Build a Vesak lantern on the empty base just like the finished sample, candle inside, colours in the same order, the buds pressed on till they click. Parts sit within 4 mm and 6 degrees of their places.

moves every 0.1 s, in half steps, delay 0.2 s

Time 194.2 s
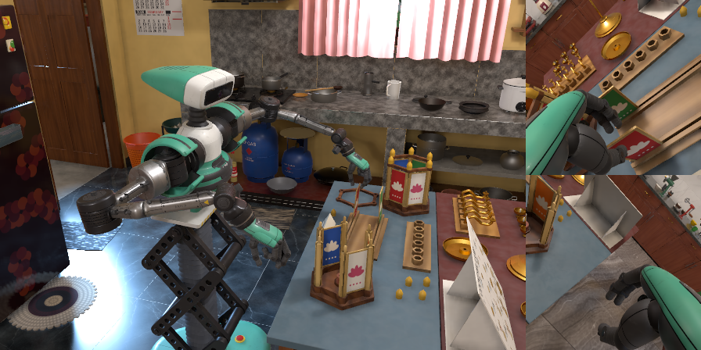C523 R504671509500600500600500494034t515522624i524571625m506572625r490540566l479539560e397636515 L600710705496600502408496540025t515473624i524433625m506434625r490460566l478461559e506636746

L500524500
L500512500
hold
hold
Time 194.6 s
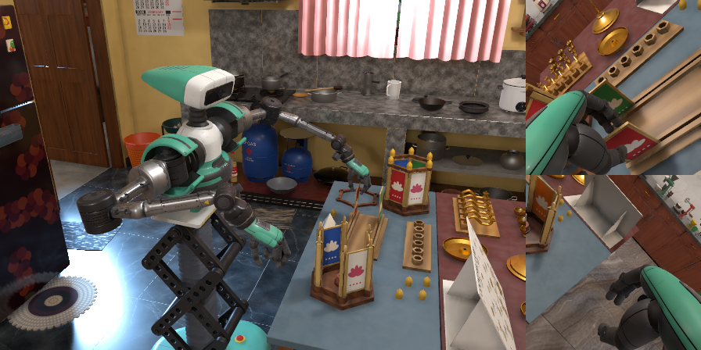C523 R504671509500600500600500494034t515522624i524571625m506571625r490540566l479539560e397636515 L600715705496600502408496540025t515473624i524433625m506434625r490460566l478461559e507638745

Lt500497501i498502500m499502500
Lm499504499
Lt500496500i499502500
Lt500494500i500503500m499504499
Lt500494499m499503499
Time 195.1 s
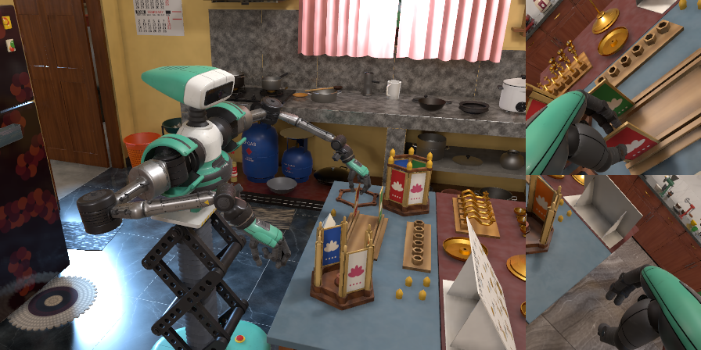C523 R504671509500600500600500494034t515522624i524571625m506571625r490540566l479539560e397636515 L600715705496600502408496540019t515470625i522435625m505437624r490460566l478461559e507638745

Lt501494499i500503499m499503499
Lt501493499i499504499m500503499
Lm500503499
Lt501495500i500503500m500503500
